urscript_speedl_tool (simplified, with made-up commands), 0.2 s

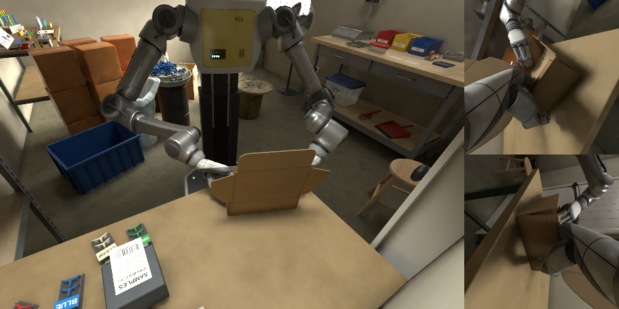R -2 585 490, 26 68 -69, 96 -10 26, 3, tips 18 46 132, 21 65 135, 6 65 135, -11 66 131. L 229 586 529, 0 91 -41, 99 6 13, 41, tips 15 -27 134, 25 -84 136, 6 -83 135, -11 -81 131. Base. Camera 618, 2 63 78, 100 -3 0

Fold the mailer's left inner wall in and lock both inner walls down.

right: speedl(in_tool([0.000, 0.000, 0.000, 0.00, 0.00, 0.00]), a=5)
right: rq_move(255)
right: set_thumb([0.000, 0.000, 0.000])
right: set_index([0.000, 0.000, 0.000])
right: set_middle([0.000, 0.000, 0.000])
right: set_ring([0.000, 0.000, 0.000])
left: speedl(in_tool([-0.021, 0.005, 0.015, 0.04, -0.45, 0.04]), a=5)
left: rq_move(180)
left: set_thumb([0.003, -0.021, -0.003])
left: set_index([0.001, 0.016, -0.003])
left: set_middle([0.000, 0.006, 0.000])
left: set_ring([0.000, 0.015, 0.000])
set_base([0.000, 0.000, 0.00])
